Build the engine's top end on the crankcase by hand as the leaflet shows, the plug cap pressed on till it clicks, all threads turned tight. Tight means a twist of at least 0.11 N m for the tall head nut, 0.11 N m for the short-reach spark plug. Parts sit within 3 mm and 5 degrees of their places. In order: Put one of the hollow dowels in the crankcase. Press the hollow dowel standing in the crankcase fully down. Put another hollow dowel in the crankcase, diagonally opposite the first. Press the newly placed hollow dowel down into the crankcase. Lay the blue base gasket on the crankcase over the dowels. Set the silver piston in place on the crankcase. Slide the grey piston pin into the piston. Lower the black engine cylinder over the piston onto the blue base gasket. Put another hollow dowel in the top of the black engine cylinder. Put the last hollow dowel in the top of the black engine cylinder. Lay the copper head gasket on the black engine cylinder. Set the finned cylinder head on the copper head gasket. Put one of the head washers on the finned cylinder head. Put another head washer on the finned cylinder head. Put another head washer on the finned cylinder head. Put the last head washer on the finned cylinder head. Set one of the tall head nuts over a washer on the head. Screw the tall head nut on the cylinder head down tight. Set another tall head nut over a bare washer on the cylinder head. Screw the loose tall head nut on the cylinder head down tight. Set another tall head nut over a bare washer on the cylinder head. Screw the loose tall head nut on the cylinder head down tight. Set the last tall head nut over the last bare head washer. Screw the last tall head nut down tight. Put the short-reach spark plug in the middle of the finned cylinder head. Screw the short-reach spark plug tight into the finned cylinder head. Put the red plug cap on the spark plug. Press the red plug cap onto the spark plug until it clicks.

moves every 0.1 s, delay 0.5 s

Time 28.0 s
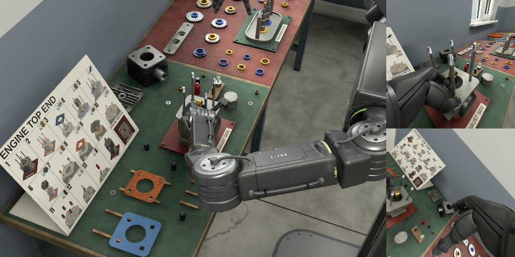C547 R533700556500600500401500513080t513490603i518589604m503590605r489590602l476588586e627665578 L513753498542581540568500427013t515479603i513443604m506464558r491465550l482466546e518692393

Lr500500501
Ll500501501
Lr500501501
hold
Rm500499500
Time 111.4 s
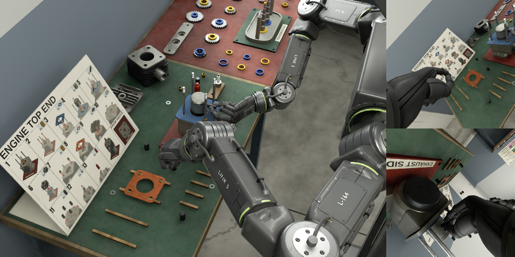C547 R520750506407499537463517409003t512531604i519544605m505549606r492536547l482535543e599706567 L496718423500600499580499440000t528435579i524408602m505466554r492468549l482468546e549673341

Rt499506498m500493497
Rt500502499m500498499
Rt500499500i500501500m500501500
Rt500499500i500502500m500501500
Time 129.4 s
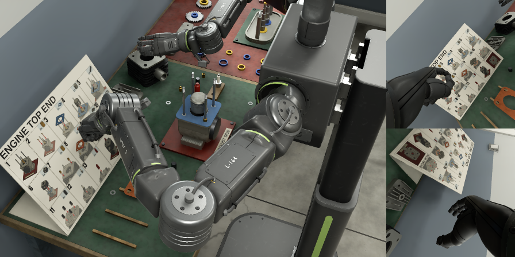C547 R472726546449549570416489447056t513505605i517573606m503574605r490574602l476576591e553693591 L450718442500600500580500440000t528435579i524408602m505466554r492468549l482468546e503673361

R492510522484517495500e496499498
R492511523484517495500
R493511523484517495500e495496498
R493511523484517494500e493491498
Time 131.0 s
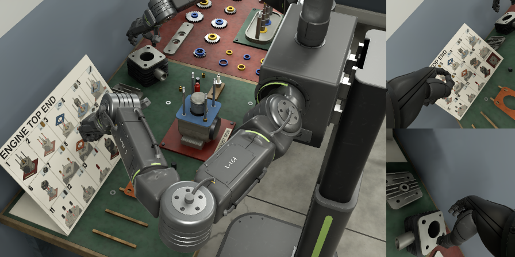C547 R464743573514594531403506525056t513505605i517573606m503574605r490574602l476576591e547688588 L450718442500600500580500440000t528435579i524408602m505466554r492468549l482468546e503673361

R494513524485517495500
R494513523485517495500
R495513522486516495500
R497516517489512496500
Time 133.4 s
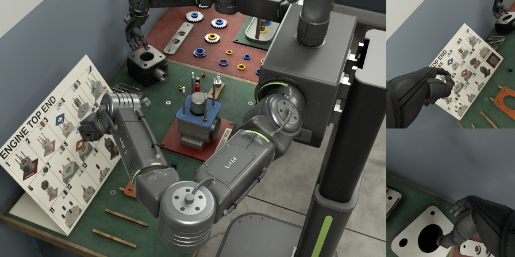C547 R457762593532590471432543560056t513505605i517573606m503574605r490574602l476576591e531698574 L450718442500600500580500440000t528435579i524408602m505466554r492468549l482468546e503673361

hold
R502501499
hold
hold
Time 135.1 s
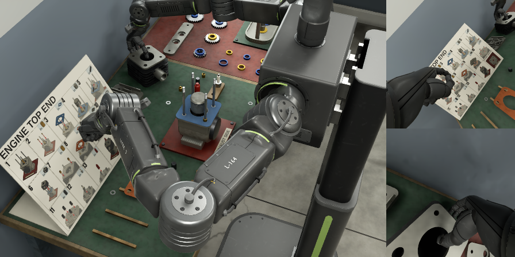C547 R457771593532590471432543560050t513507605i517571606m503570605r490570602l477570592e529702570 L450718442500600500580500440000t528435579i524408602m505466554r492468549l482468546e503673361

Rt500504500i500494500m500499500r500495500l500495500
Rt500505500i500498500r500495500l500495500
Rt500505500r500495500l500495500
Rt500508499i500493499m500496499r500498500l500498500
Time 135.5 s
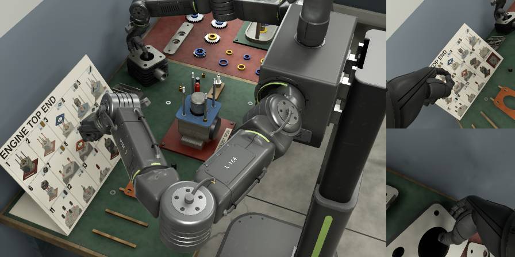C547 R457770593532590471432543560042t513511605i517568606m503564605r490564602l477565592e529702570 L450718442500600500580500440000t528435579i524408602m505466554r492468549l482468546e503673361

Rt500508498i500492498m500495499r500498499
Rt500510498i500491499m500495499r500497499l500499500
Rt500511498i500493499m500494499
Rt500513498i500492499
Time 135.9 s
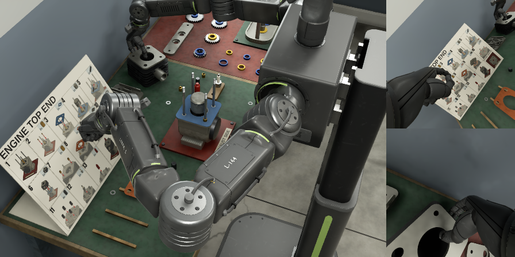C547 R457770593532590471432543560034t513515605i517563606m503562606r490559602l477558592e529702570 L450718442500600500580500440000t528435579i524408602m505466554r492468549l482468546e503673361

R503500499t500514497
hold
Rt500516496i500491498m501493498
hold
Rt500518496i500489498r500497499
Rt500519495i500489497m500492498
hold
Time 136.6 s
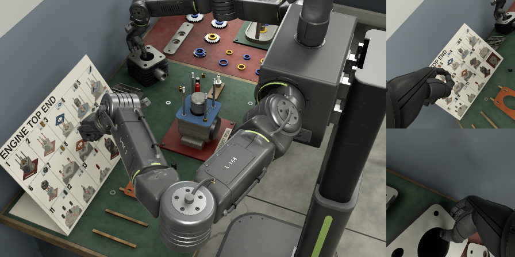C547 R457770593532591472432542560030t513518604i517560606m503561606r489558602l477555592e530702571 L450718442500600500580500440000t528435579i524408602m505466554r492468549l482468546e503673361

Rt500521494i500487497m500491497
Rt500522493
Rt501523493i500486497r501497499
Rt501524492i500486496m501490497
Rt501525492i500485496
Rt501526492i500484496
Rt501527491m500489497
Rt501528490i499483495m500489496
Rt501529489
Rt501530489i500482495m501488496r500496499
Rt501531488i500481494
R503494499
R503487499t501533487i499480494m501487496
R502478499499500499500e502486506
R502470500499500500500t502534486i500478493m501485495
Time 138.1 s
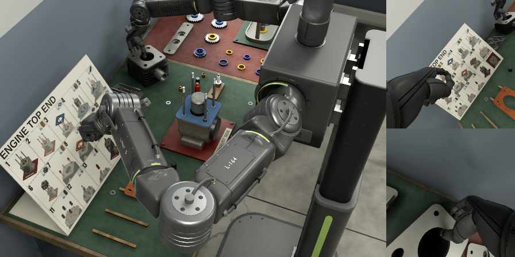C547 R457770593531591472432542560029t514519604i517560605m503561605r490558602l477555592e530702571 L450718442500600500580500440000t528435579i524408602m505466554r492468549l482468546e503673361

R502466499t501534485i500476492m501483494r500494499
R502464499499500500500
R502472498t502535484i499475491m500482493
hold
R502490499t502536482i500473490r501493498
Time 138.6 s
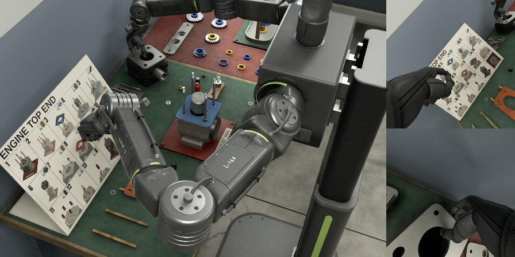C547 R457769593532591473432542560029t514520604i517562606m503562606r489559602l477555592e531701573 L449718443500600499580499440000t528435579i524408602m505466554r492468549l482468546e503673361

hold
Rt502538481i501472490m502481493r501493498
hold
R502491499
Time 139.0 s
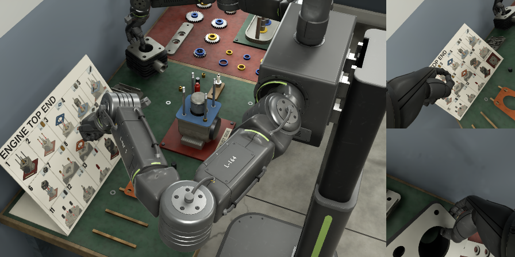C547 R457761593531591473432541561028t514521604i517562606m503562606r489559602l477555592e534696577 L450717442500600500580500440000t528435579i524408602m505466554r492468549l482468546e503673360

R502481499
R501471500499500500500t500538481i504471489m502481492
R502466500
R502468500
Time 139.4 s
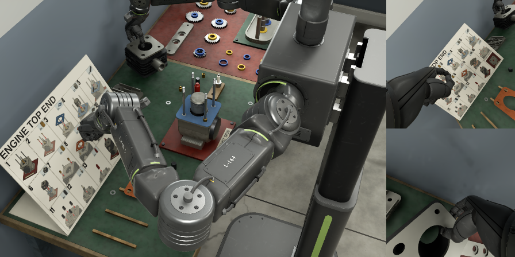C547 R457759593531591473432541561028t514522604i515562606m502562606r489559602l477555592e534696577 L450718443500600499580499440000t528435579i524408602m505466554r492468549l482468546e503673361

hold
R502486499499500499500
Rt499538481
hold
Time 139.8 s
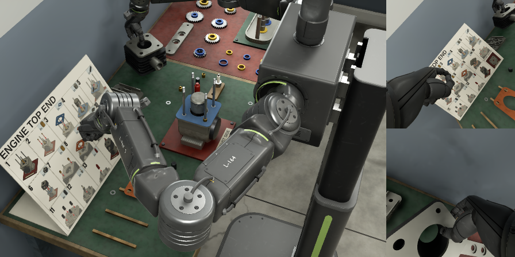C547 R457756593530592473431540561027t515522604i513562606m502562606r489557602l477555592e534694578 L450718443500600499580499440000t528435579i524408602m505466554r492468549l482468546e503673360

hold
hold
B495500500
B484500500
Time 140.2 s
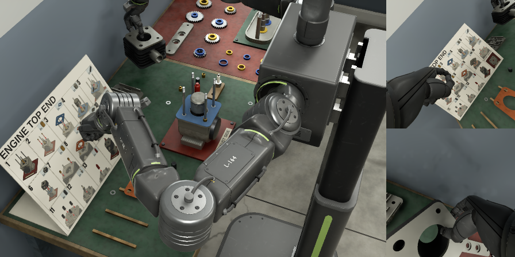C547 R457749594530592474431540561027t515522604i513562606m502562606r489557602l477555592e535691579 L450718442500600499580500440000t528435579i524408602m505466554r492468549l482468546e503673360

Rt499537481 B470500500
B457501500
R508491496 B447501501
B442501501
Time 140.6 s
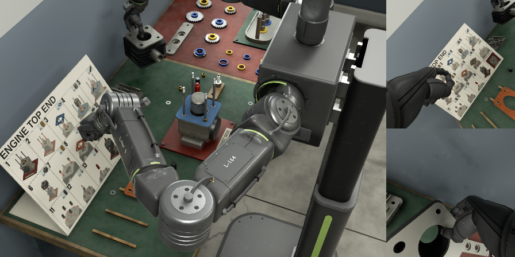C547 R457749594530592474431539561028t514522604i513562606m502562606r489558602l477555592e535691579 L450718443500600499580499440000t528435579i524408602m505466554r492468549l482468546e503673360

B441500500
R500497500498500498500 B443500500
B449501501
Rt499537481i503471488m501480491r500494499 B459501501
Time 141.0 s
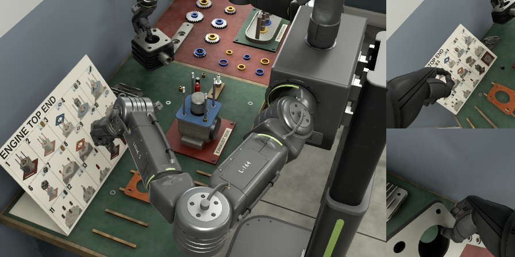C547 R464750591530592474431540561028t514522604i513562606m502562606r489558602l477555592e547691576 L457718440501600499580499440000t528435579i524408602m505466554r492468549l482468546e515674356

B471500500
R499495499498500498500i500472489 B485500500
Rt504540481i492482494m501484494l500497499
Rt508541481i490486496
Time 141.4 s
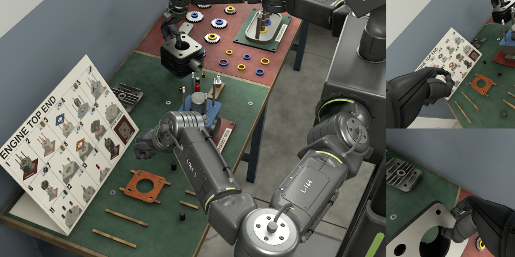C547 R492749579530592474431539561028t512522604i513561605m503562606r489558602l477555592e569691565 L485717428500600500580500440000t528435579i524408602m505466554r492468549l482468546e538673346

Ri491483495r501491498l501496499
R504493498t508539481i494476491m501483494
Rt505537481i495472489
hold
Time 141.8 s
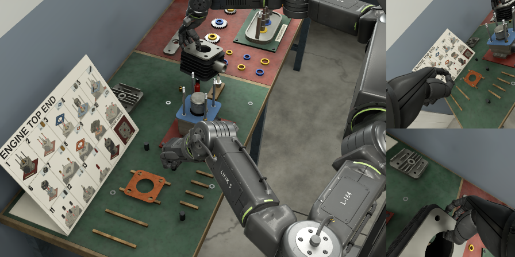C547 R504749574530592474431540560026t506519603i528556604m503560604r489560603l477557592e581691559 L498717423500600500580500440000t528435579i524408602m505466554r492468549l482468546e550673342

hold
Ri501470488r501496500l500501501
R500495499498500499500
R502494499
